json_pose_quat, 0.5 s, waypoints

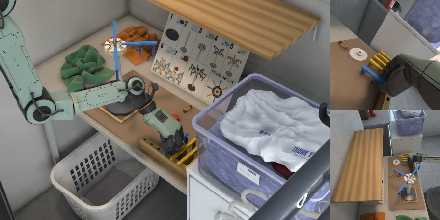R 538 -80 72, 5 -9 -99, 47 -88 11, 11, tips 20 39 148, 31 70 150, 8 69 150, -13 48 80. Camera 22 -1264 1437, 28 68 -68, 91 -41 -3
{"arm": {"position": [0.538, -0.080, 0.072], "rotation": [0.052, 0.969, 0.242, 0.011], "gripper": 0.011, "thumb": [0.020, 0.039, 0.148], "index": [0.031, 0.070, 0.150], "middle": [0.008, 0.069, 0.150], "ring": [-0.013, 0.048, 0.080]}}

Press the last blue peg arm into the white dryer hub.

{"arm": {"position": [0.537, -0.080, 0.077], "rotation": [0.051, 0.969, 0.242, 0.011], "gripper": 0.000, "thumb": [0.022, 0.061, 0.141], "index": [0.029, 0.060, 0.146], "middle": [0.007, 0.058, 0.144], "ring": [-0.013, 0.048, 0.076]}}
